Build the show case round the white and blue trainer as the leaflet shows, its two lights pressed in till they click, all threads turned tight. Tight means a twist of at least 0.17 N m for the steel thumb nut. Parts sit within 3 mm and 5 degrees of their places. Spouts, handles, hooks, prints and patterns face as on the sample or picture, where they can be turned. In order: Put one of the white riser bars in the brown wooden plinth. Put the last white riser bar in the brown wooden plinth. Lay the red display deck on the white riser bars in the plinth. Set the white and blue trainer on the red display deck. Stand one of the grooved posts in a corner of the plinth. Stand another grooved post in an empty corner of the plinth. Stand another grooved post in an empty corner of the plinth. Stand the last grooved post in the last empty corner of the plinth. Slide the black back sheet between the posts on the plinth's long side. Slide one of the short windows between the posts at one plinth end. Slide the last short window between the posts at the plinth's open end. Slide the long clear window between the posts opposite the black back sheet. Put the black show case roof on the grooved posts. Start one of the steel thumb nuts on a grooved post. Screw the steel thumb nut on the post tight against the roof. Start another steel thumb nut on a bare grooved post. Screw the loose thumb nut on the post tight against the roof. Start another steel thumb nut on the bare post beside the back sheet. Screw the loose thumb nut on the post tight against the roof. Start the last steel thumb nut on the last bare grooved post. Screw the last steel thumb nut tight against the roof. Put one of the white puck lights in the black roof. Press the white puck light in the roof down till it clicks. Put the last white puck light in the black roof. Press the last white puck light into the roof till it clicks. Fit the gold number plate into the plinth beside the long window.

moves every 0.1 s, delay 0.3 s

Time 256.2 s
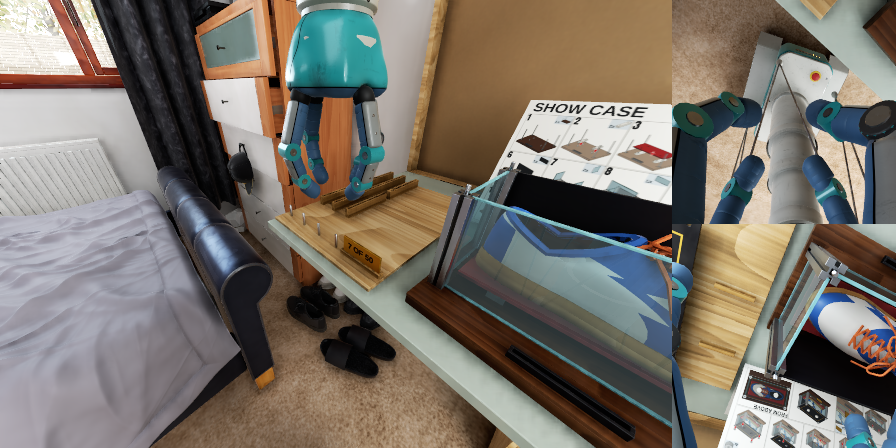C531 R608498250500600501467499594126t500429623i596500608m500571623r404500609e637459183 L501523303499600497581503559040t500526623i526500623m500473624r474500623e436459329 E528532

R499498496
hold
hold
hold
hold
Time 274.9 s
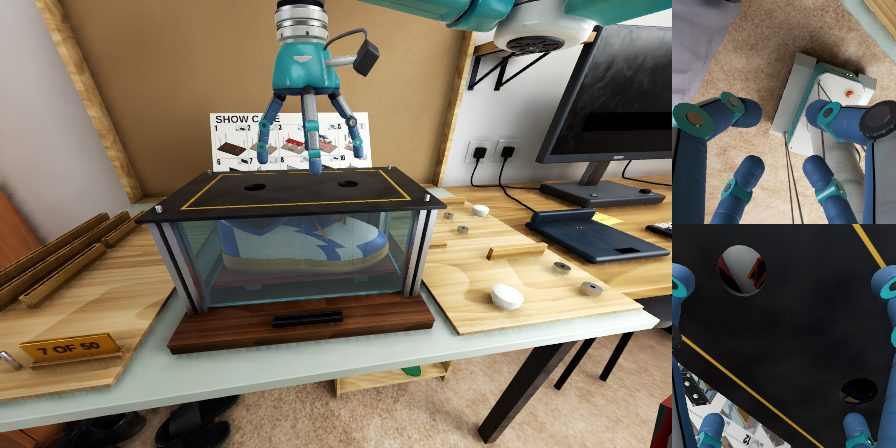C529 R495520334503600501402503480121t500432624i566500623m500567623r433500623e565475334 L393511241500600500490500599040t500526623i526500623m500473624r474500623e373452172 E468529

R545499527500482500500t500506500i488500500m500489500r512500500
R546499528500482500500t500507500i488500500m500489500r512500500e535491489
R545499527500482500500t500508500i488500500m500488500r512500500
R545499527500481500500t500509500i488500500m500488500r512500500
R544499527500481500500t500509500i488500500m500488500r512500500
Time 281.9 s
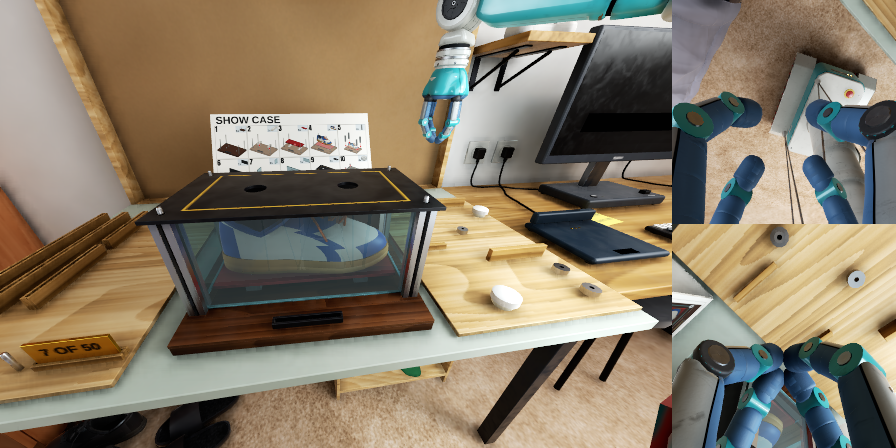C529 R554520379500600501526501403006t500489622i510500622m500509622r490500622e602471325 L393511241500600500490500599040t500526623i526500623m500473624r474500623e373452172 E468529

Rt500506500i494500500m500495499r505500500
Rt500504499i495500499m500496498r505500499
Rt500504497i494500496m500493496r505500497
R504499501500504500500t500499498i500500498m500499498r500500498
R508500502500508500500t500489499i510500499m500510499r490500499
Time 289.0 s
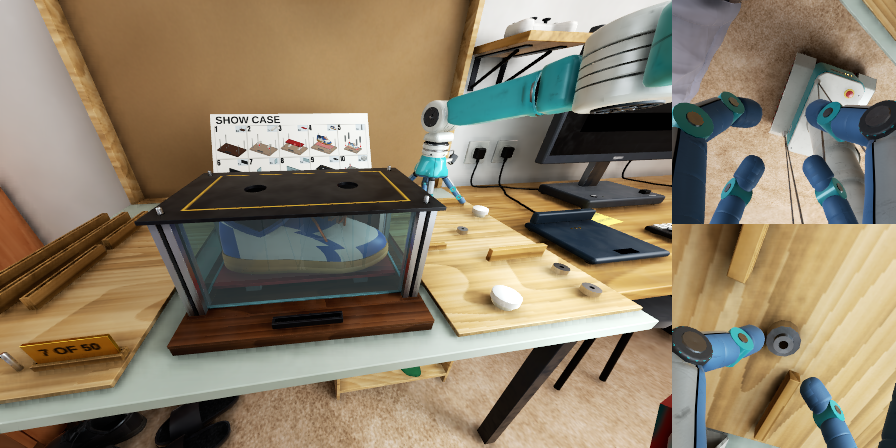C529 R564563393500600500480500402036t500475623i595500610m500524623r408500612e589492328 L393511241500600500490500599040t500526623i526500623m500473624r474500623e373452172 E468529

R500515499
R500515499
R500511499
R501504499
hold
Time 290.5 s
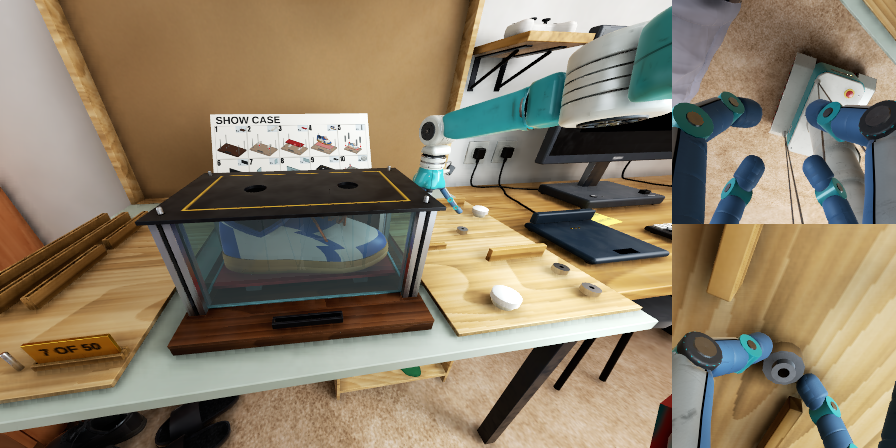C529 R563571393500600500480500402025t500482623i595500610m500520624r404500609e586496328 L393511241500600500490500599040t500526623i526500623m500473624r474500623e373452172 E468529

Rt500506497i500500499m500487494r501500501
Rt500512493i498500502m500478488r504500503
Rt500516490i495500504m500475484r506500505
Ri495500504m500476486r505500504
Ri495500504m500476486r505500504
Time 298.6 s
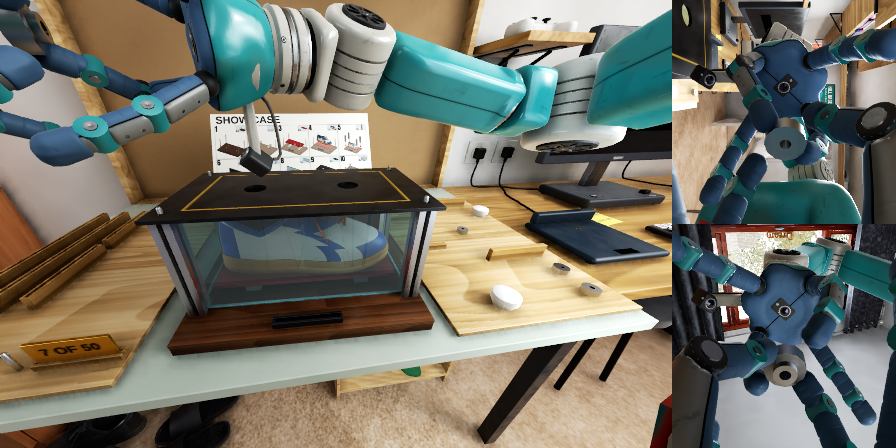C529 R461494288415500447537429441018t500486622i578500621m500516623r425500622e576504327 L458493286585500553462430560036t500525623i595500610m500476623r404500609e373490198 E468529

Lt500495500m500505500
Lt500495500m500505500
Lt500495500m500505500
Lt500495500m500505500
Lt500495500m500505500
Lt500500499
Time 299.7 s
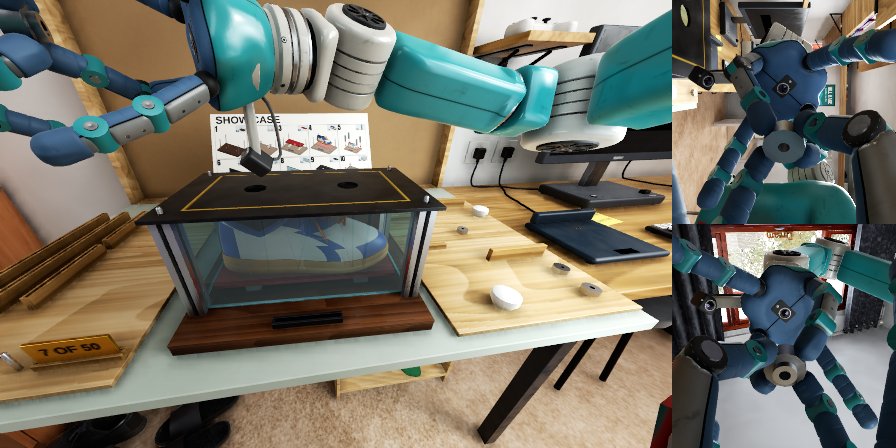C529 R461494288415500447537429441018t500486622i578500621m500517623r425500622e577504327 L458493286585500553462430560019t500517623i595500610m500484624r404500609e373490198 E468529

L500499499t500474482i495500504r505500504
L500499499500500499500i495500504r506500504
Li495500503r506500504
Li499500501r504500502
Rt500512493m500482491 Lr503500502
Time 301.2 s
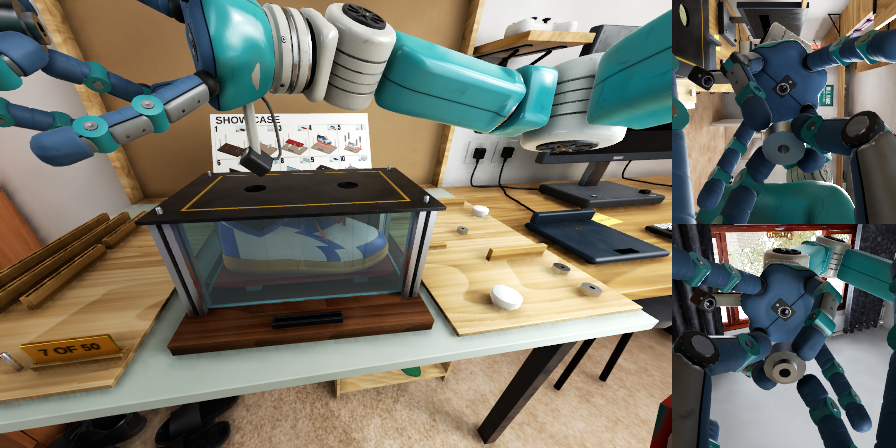C529 R461494288415500447537429441027t500480622i578500621m500521623r425500622e576504327 L458493286585499553461430560016t500515622i583500619m500485623r419500620e373490198 E468529

Ri504500496r496500496
Ri502500498r497500497
Rr497500497
hold
R502499500r497500497 L499499498
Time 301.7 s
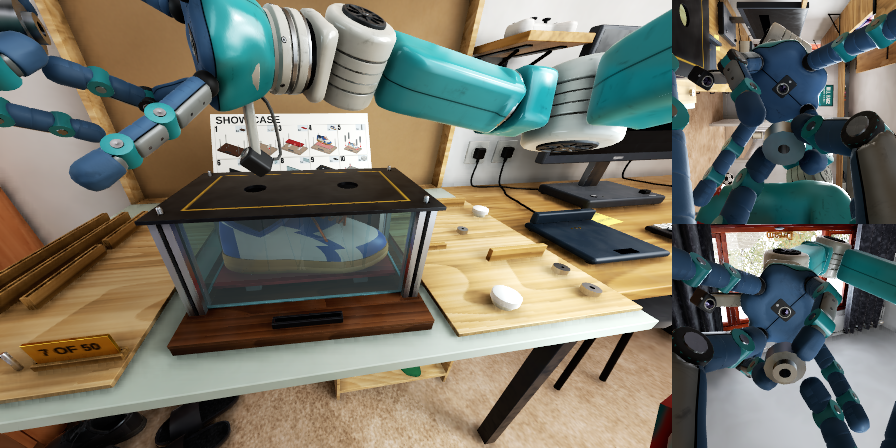C529 R461494288415500447537429441035t500476623i595500610m500524623r407500611e576504327 L458493286585499553461430560016t500515622i583500619m500485623r424500622e373490198 E468529

R509499505 L492499494
R518499510 L484499489500500501500
R524498514r495500495 L480499486499501504500
R527498516e527504491 L480499486498502508500
R528499516e528499492 L485500490497503512500
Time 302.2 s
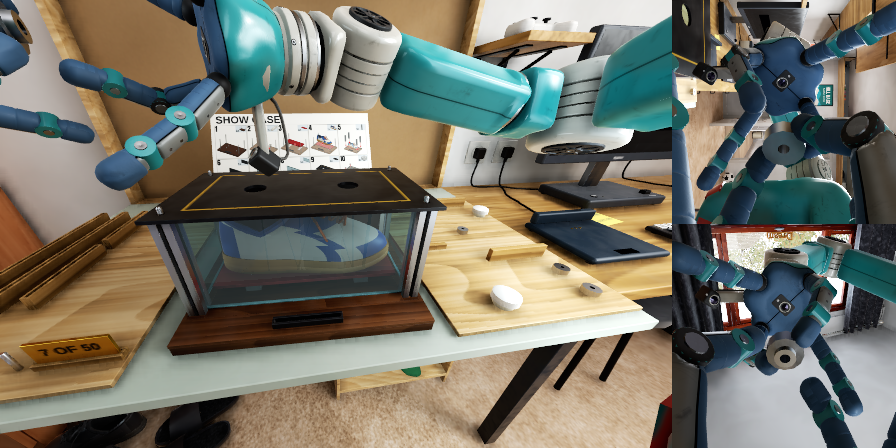C529 R464494290415500447537429441035t500476623i595500609m500524623r408500612e578505327 L456493284585499553462430560016t500515622i583500619m500485623r424500622e372490196 E468529

R529500516501501499500i501500500r497500497e528497491 L491500494495504515500
R530500517502501496500r497500497e529491492 L494500496494505517500
R530501516503502492500 L495500496495505517500
R527503514504503488500 L494500496495504517500
R524503512504504485500 L494500496495504517500
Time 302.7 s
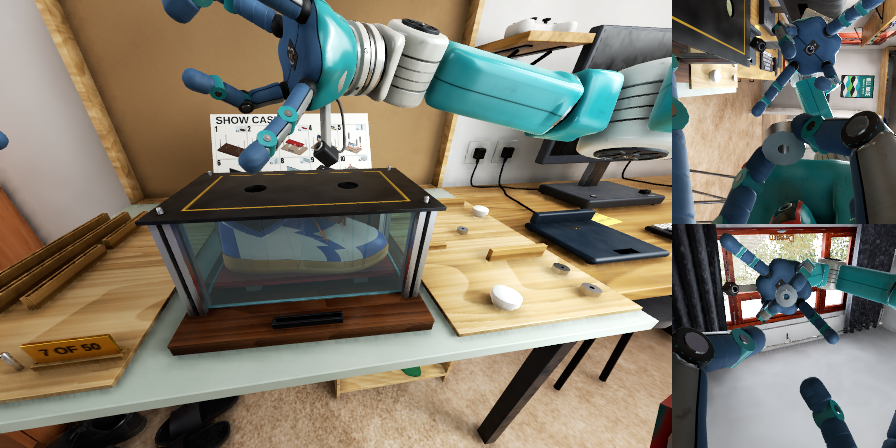C529 R478494299415502448535429439035t500476623i596500608m500524623r407500611e593505322 L447495279586520548480428566016t500515622i583500619m500485623r424500622e370476189 E468529

R522503510505504484500 L494500496495504517500
R520504509505504484500 L495500496495504517500
R519504509506504484500e512460497 L495500496495504517500
R519504509506504483500 L496501496494505517500e509473510
R519504509505504483500 L495500496494505517500
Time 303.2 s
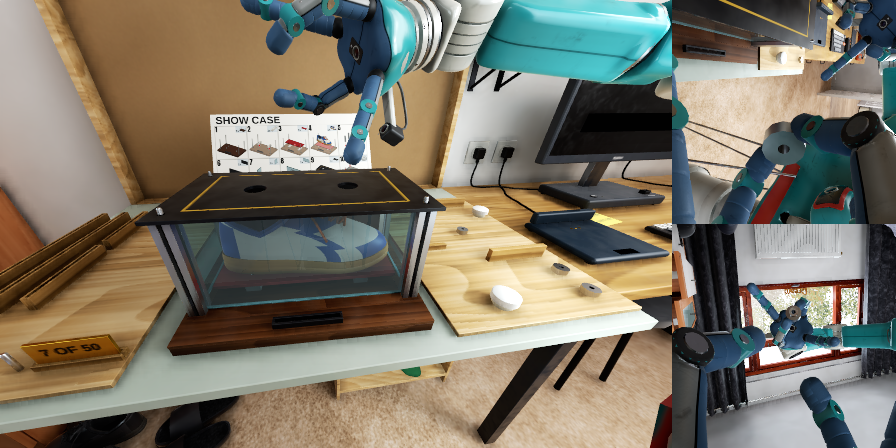C529 R492497306416528454513428432035t500476623i596500608m500524623r407500612e607489320 L444496277578551538508433574016t500515622i583500619m500485623r424500622e372457192 E468529

R518504509505504484500 L495499497495504517500
R518504508505504484500 L496501496495504517500
R517503508506504483500 L496501496495504517500
R517504509506505483500 L496501496495504517500
R517504509505505484500 L496500496495504516500
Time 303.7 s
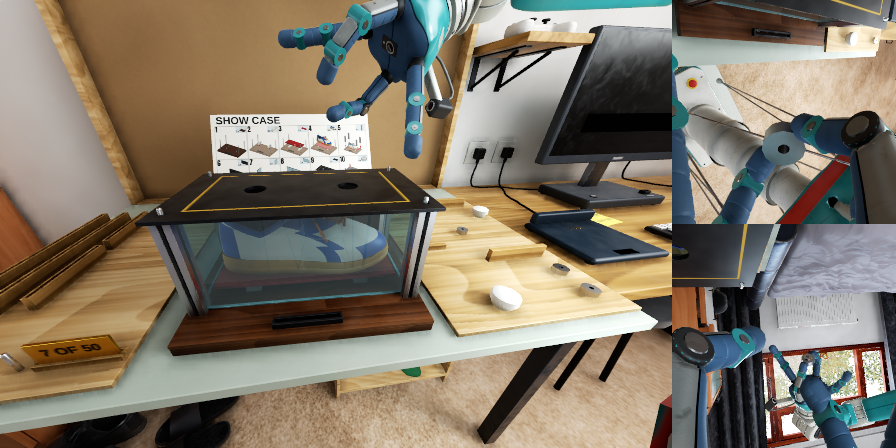C529 R503501312426557465485435425035t500476623i596500609m500524623r407500612e613470318 L440498275559576525534448578016t500515622i583500619m500485623r424500622e376443197 E468529

R518504508505504484500 L496500496495505516500
R518503508505504483500 L495501496495505517500
R517504508505505483500 L495501496495504517500
R517504509506505484500 L496502496495504517500e518483515
R518504509506504484500 L496501496495504516500e518484514
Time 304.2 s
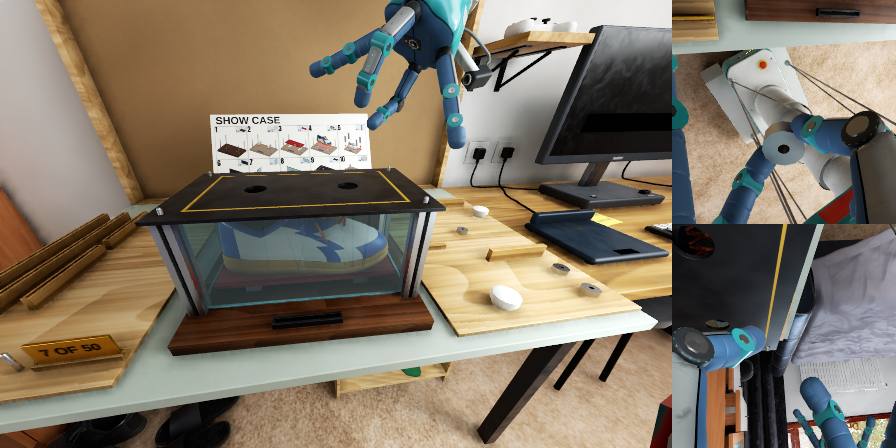C529 R513505317446581477461452422035t500476623i596500609m500524623r407500612e613463317 L437500272534593512554470578016t500515622i583500619m500485623r424500622e383434204 E468529

R518504508505504484500 L496500496495504515500
R518505509505504484500 L496501497497503511500
R518505509505504483500 L498501498498502508500
R518504509505505484500 L499499498t500475483m500536470r501500500
R517504508505504485500
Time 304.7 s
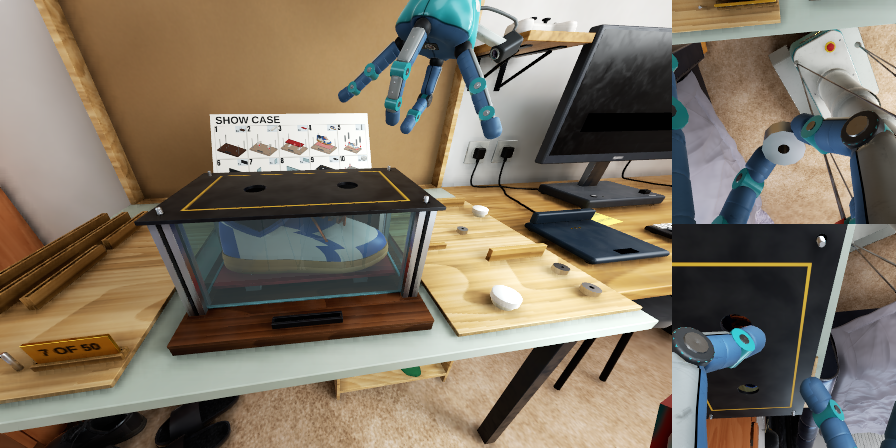C529 R523508323472596490443475422035t500476623i596500609m500524623r407500612e610460318 L433501270505600502566496575016t500515622i583500619m500485623r424500622e392426212 E468529

R513503506504503489500
R509502504503502493500
R505501502501501496500
hold
hold
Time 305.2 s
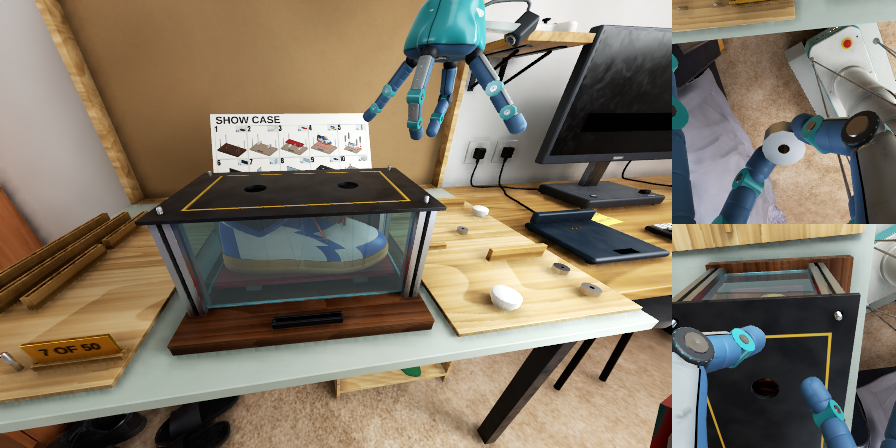C529 R532511327496600499434497425035t500476623i596500609m500524623r407500612e606460321 L432501270500600500567500575016t500515622i583500619m500485623r425500622e394424214 E468529

hold
L505503507500492500500
L509507515500484500500
R501499500 L513511525500475500500
L517513532500468500500
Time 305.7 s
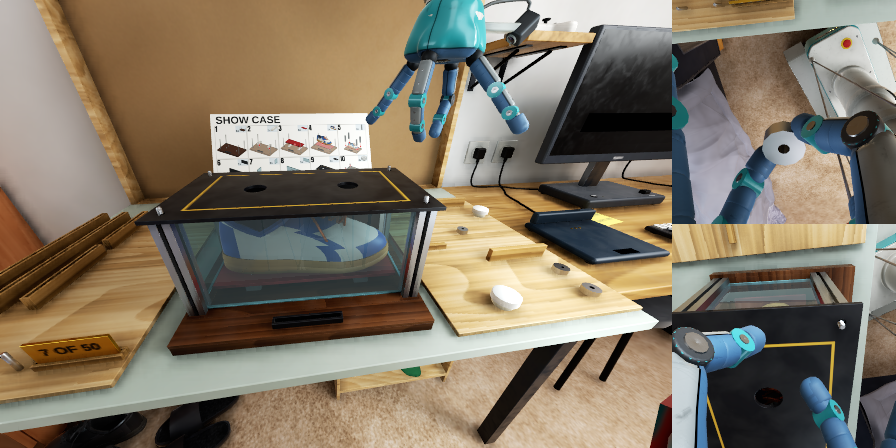C529 R533511328500600500433500425035t500476623i596500609m500524623r407500612e605460322 L433501270500600500565500576016t500515622i583500619m500485623r425500622e394424214 E468529

L519516535500465500500e530504536
L520516537500465500500e532507535
L521516538500464500500e532511534
L520517537501464500500e531515532
L518518534501464500500e531516528
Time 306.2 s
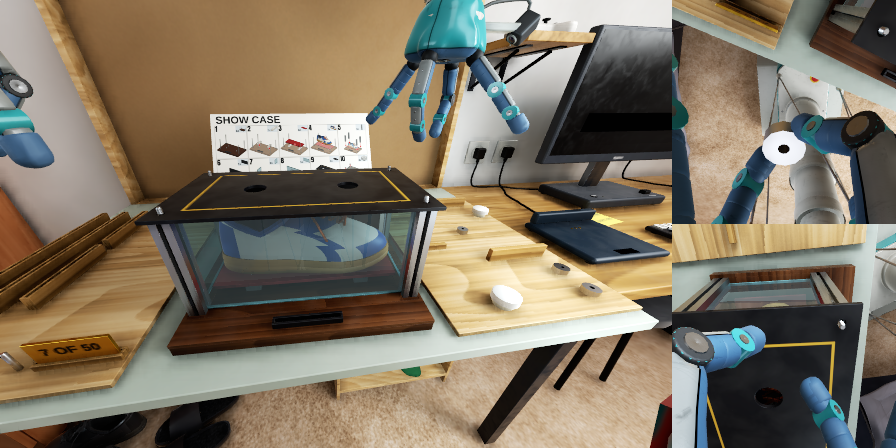C529 R533511328500600500433500425035t500476623i596500609m500524623r407500612e605460322 L441509286500600499516501599016t500515622i583500619m500485623r425500622e404426229 E468529

L515519528500466499500
L510517517501472500500
L504514506501478500500
L501507501501475500500
L500502499500468500500
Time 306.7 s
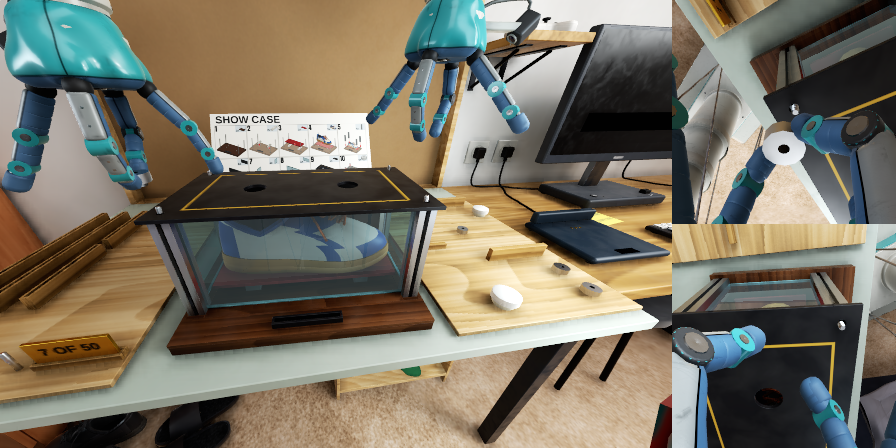C529 R533511328500600500433499425035t500476623i596500609m500524623r407500612e605460322 L450519304500600499457501590016t500515622i583500619m500485623r425500622e421434246 E468529

L501499499500465500500
L501498499500465500500
L500498499500465500500
L500498499500465500500
L500498499500464500500
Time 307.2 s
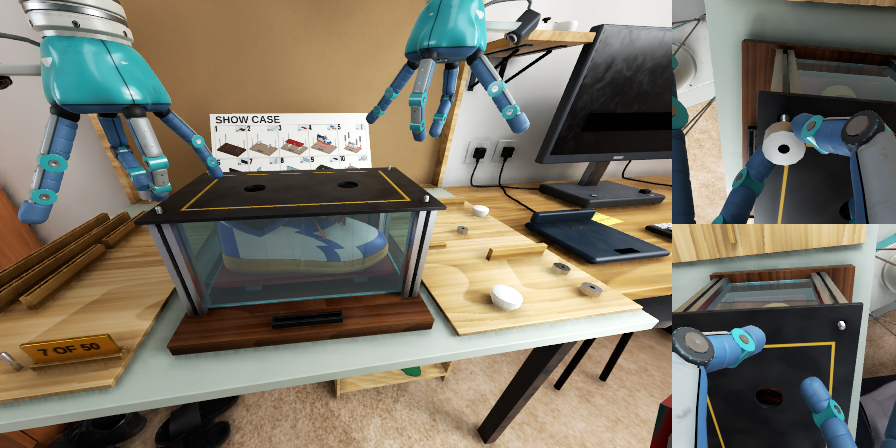C529 R533511328500600500433499425035t500476623i596500609m500524623r407500612e605460321 L451523306500600499412501548016t500515622i583500619m500485623r425500622e426435248 E468529

L501498500500464500500
L501499499500465500500
L500499499500465500500
L500499499500465500500
L501498500501467500500e507497500
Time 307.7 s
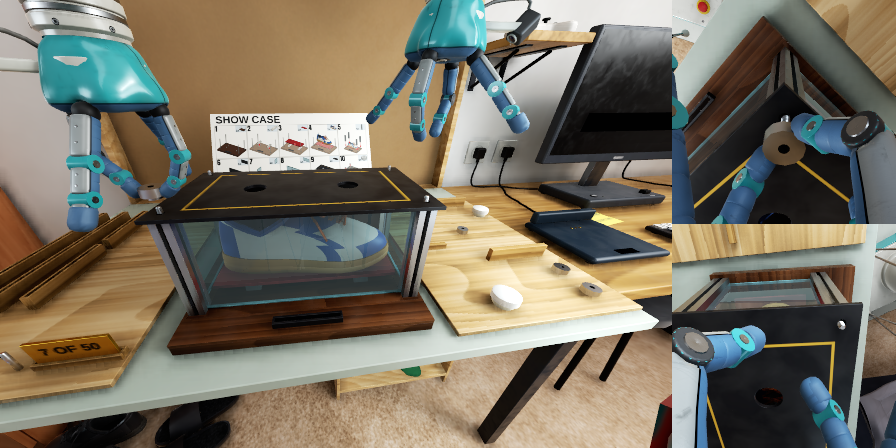C529 R533511328500600500433499425035t500476623i596500609m500524623r407500612e605460322 L451523306500600499402500482016t500515622i583500619m500485623r425500622e432431248 E468529

L501498500500479500500
L500498499
hold
hold
L500502499
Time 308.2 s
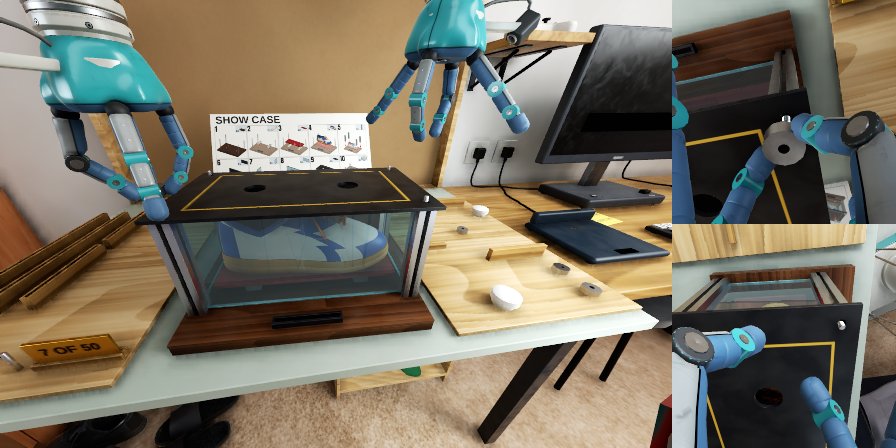C529 R533511328500600500433499425035t500476623i596500609m500524623r407500612e605460322 L451523306501600499423500436016t500515622i583500619m500485623r425500622e436430248 E468529

L499505499
L500506499
L500504499e496504502
L500503499e493505502
L500503499e494505501
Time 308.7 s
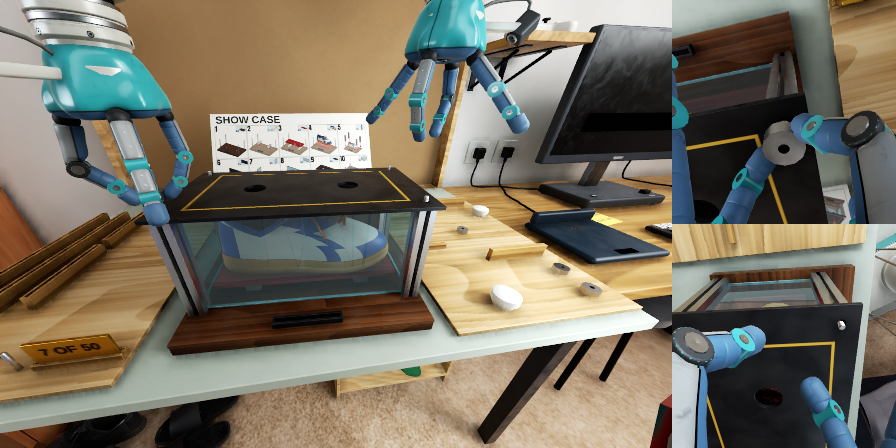C529 R533511328500600500433499425035t500476623i596500609m500524623r407500612e605460322 L450525306501600499423500436016t500515622i583500619m500485623r425500622e436430248 E468529

L501503499e497504501
L500502499
L500501499
hold
hold
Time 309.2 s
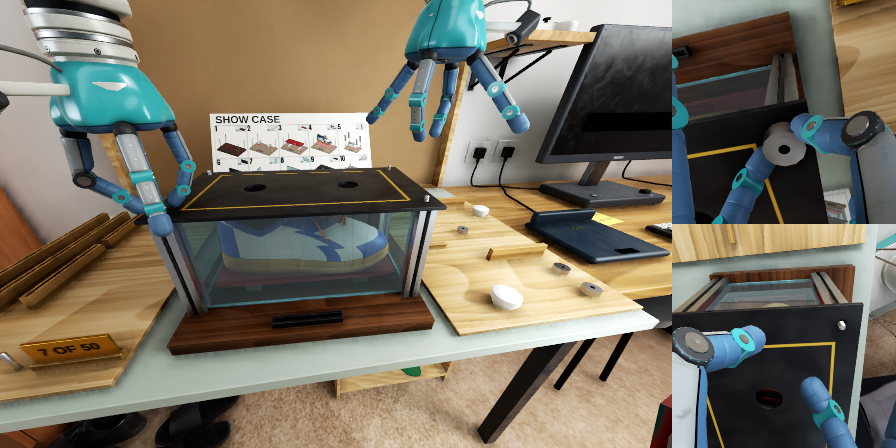C529 R533511328500600499433499425035t500476623i596500609m500524623r407500612e605460321 L450527306501600499423500436016t500515622i583500619m500485622r425500622e434433249 E468529

L500501499500511501500
L500501499500524501500
L500501499500537500500
L500501499500546500500
L500501499500551500500
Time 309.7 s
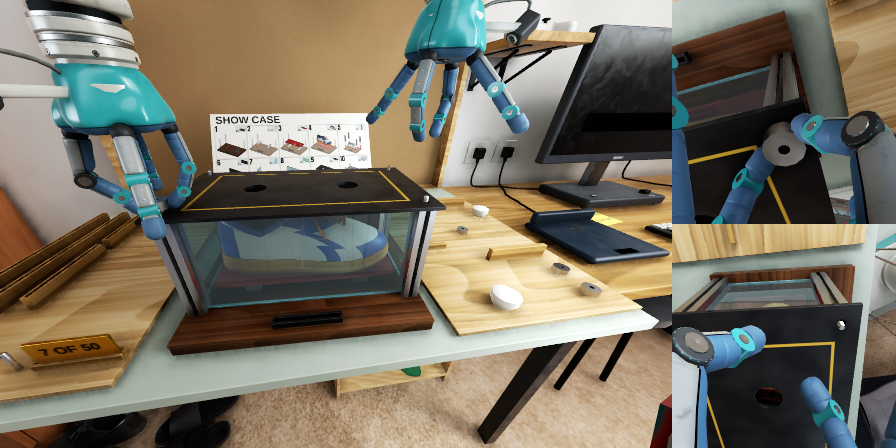C529 R533511328500600500433499425035t500476623i596500609m500524623r407500612e605460322 L450527306500600499416499445016t500515622i583500619m500485622r425500622e433433249 E468529

L500501499499553500500
L500501498499553500500
L500501499500553500500
L500501499500553500500
L500501498500553500500
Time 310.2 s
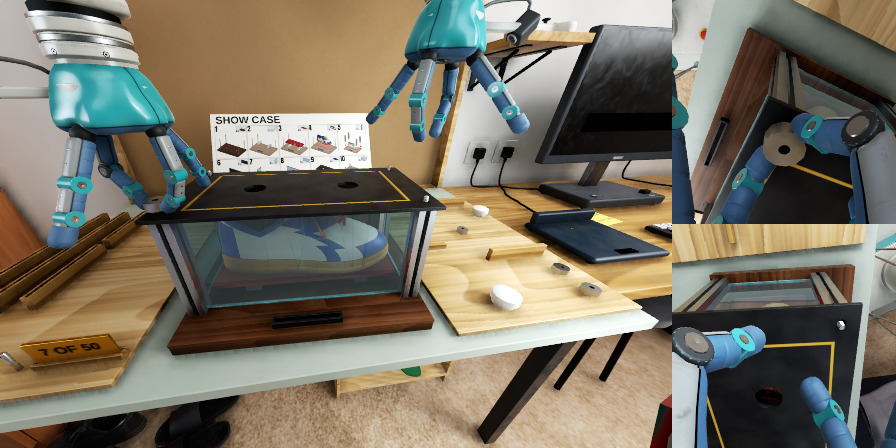C529 R533511328500600500433499425035t500476623i596500609m500524623r407500612e605460322 L450527306500600499405501530016t500515622i583500619m500485622r425500622e426437249 E468529

L500501499500553500500
L501501499500553500500
L500500498500552500500
L500501498500553500500
L501501498500553501500
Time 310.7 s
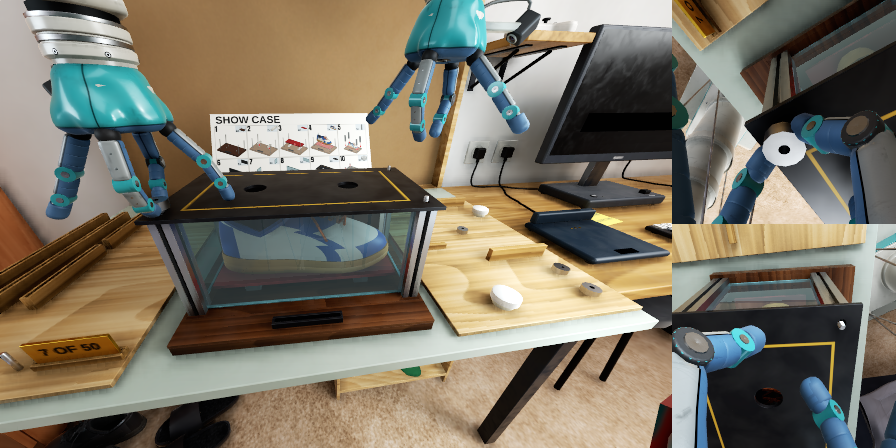C529 R533511328500600500433499425035t500476623i596500609m500524623r407500612e605460322 L450527306501600499474501596016t500515622i583500619m500485622r425500622e419443249 E468529

L500500498500553500500e495508501
L500500498500553500500
L500501498500553500500
L500501498500552500500
L500500498499552500500
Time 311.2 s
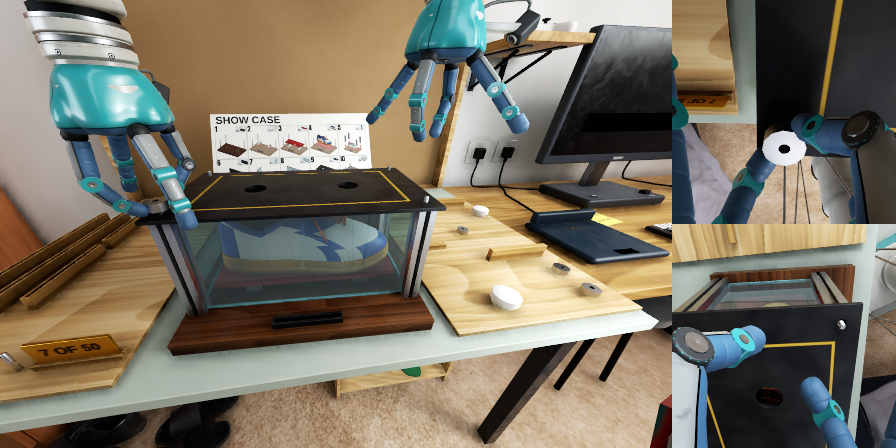C529 R533511328500600500433499425035t500476623i596500609m500524623r407500612e605460321 L450528306500600499566500575016t500515622i583500619m500485622r425500622e414448249 E468529

L501500498499552501500
L501501498500552500500
L500500498500553500500
L500500498500552500500e497507500
L501501498500552500500
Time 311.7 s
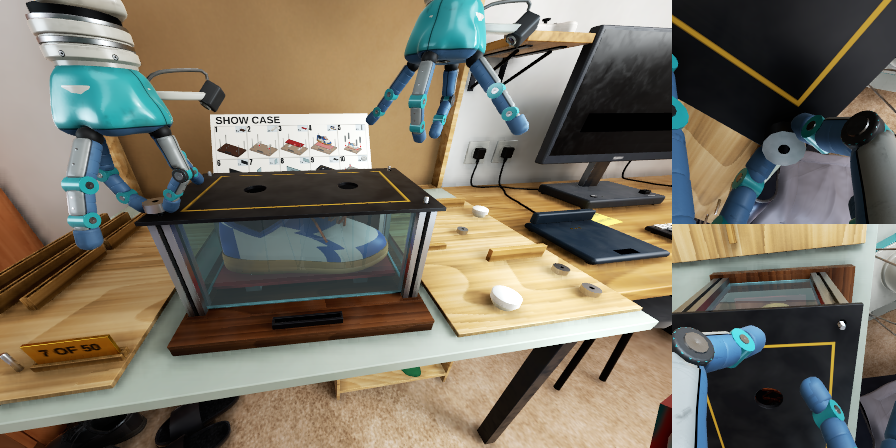C529 R533511328500600500433499425035t500476623i596500609m500524623r407500612e605460321 L450528306500600499599500487016t500515622i583500619m500485622r425500622e412454249 E468529

L500500498500552500500
L500500498499553500500
L501500498499551501500t500480488i501500499m500529479
L500501498500541500500t500493497m500511495e499503500
L500500498500530500500t500501500i501500500m500499500
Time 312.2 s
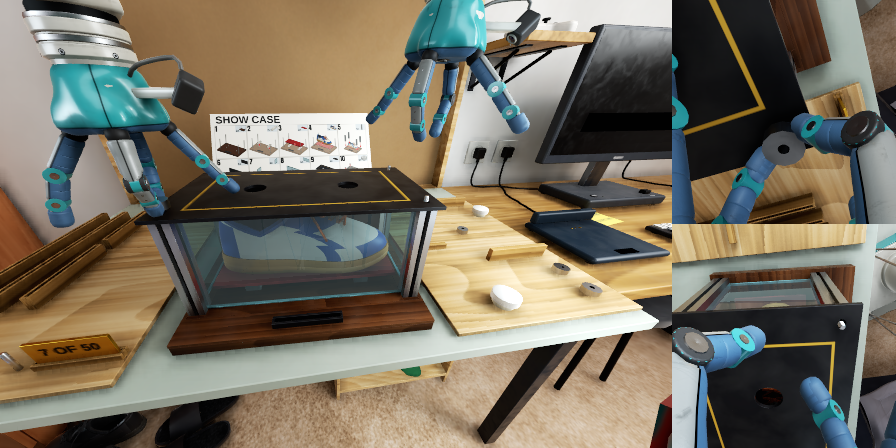C529 R533511328500600500433499425035t500476623i596500609m500524623r407500612e605460322 L450527306501600500543499410016t500515622i583500619m500485622r425500622e410457249 E468529

L500500498500516500500t500502500m500499500
L501501499500506500500t500503500m500498500
L501500499t500504500m500497500
Lm500497499r499500499
hold
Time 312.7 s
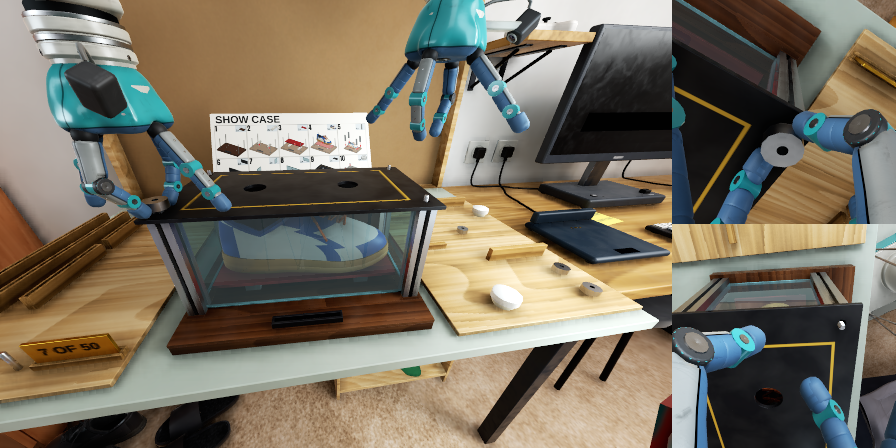C529 R533511328500600500433499425035t500476623i596500609m500524623r407500612e605460321 L450527306501600499488499401021t500517622i582500619m500482623r425500622e409459249 E468529

Lt500501500i506500496m500498500r491500496
L500497500500495500500t500502501i509500494r488500494
L500496500500488500500i510500492r485500491
L500496500500482500500i507500494m500499501r488500492
L500497500500477500500t500501500i506500495r491500493
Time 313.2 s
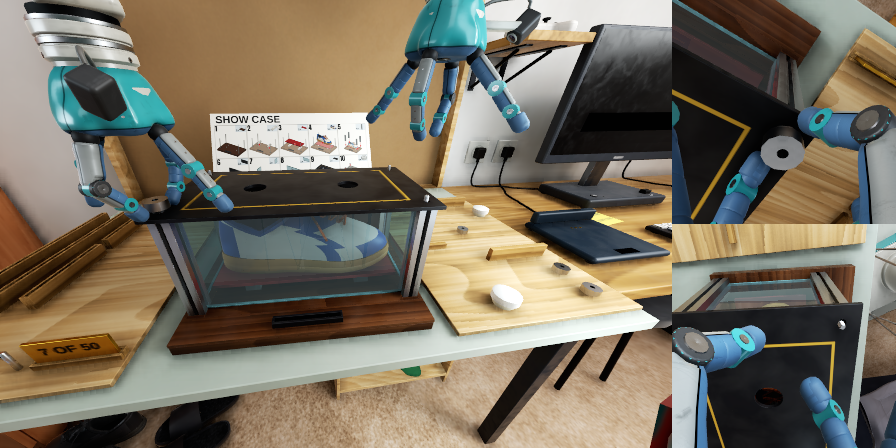C529 R533511328500600500433499425035t500476623i596500609m500524623r407500612e605460321 L450528306500600499489499401028t500521622i586500617m500479622r420500619e409459249 E468529

L500498499500467500500r495500496
L501499499500456500500i503500497r498500498
L501499499500449500500i502500498r497500497
L501499499500447500500e504492501
L500499499500446500500
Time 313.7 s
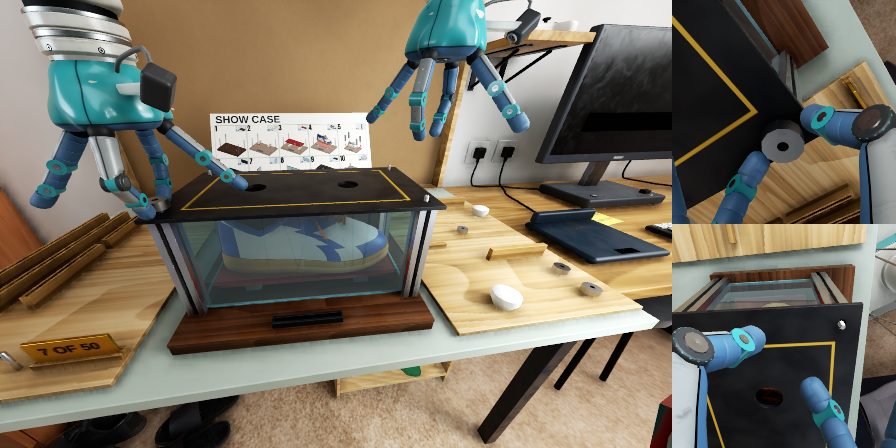C529 R533511328500600500433499425035t500476623i596500609m500524623r407500612e605460321 L450527306500600499536499407032t500522623i594500610m500478623r406500611e410458249 E468529

L500499499500447500500i501500499r498500498
L500498499500447500500
L501498500500447500500
L501499500500446500500e507490501
L501499499500445500500
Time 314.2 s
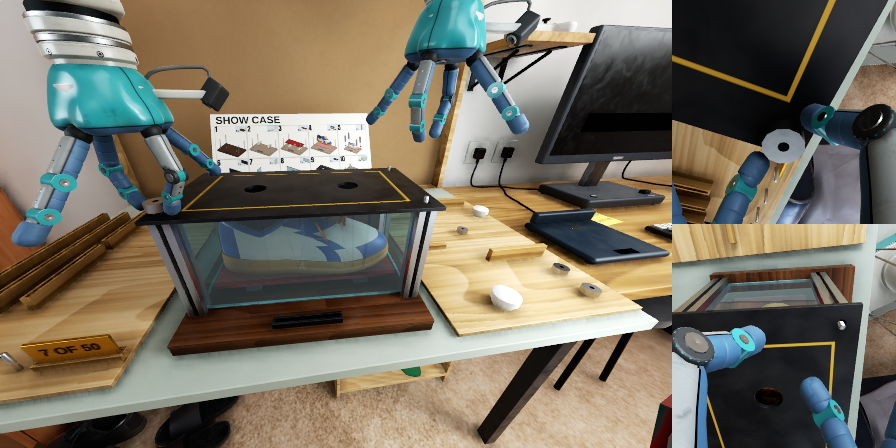C529 R533511328500600500433499425035t500476623i596500609m500524623r407500612e605460322 L450527306500600499598499481032t500523623i596500609m500478623r406500611e411454249 E468529

L500498499500446500500
L500498499500446500500
L500498499500447500500
L501498500500447500500
L500499499500447500500r498500498e510488501
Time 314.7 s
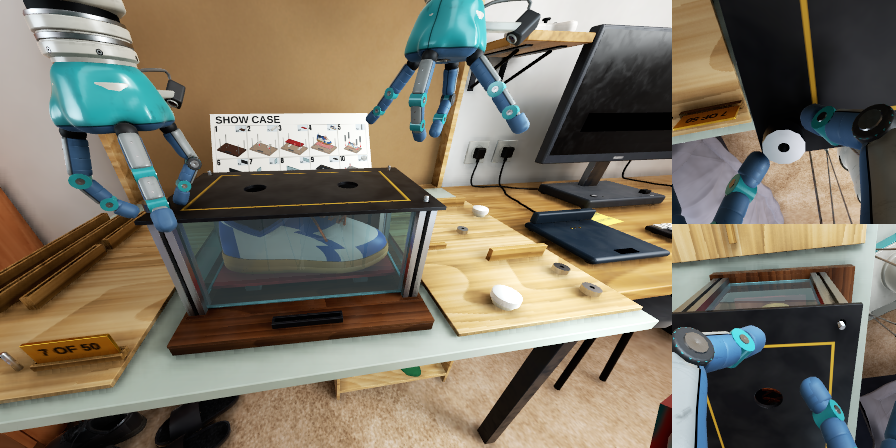C529 R533511328500600500433499425035t500476623i596500609m500524623r407500612e605460322 L450527306501600499574500567032t500523623i596500608m500478623r406500611e414449249 E468529

L500499499500446501500
L501499499500446500500
L501499500500447500500
L500498500500447500500r498500498
L500498499500446500500
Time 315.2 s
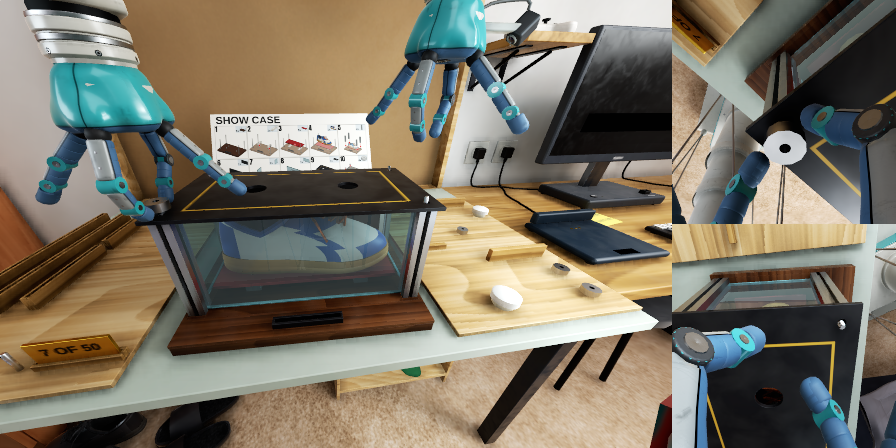C529 R533511328500600500433499425035t500476623i596500609m500524623r407500612e605460322 L450527306500600499472501596032t500523623i596500608m500478623r407500611e418444249 E468529

L501498499500446500500
L501498499500447500500r498500498
L500499499500446500500t500495500m500506500r496500496
L500499499500446500500
L500498500500453500500t500495500m500506500
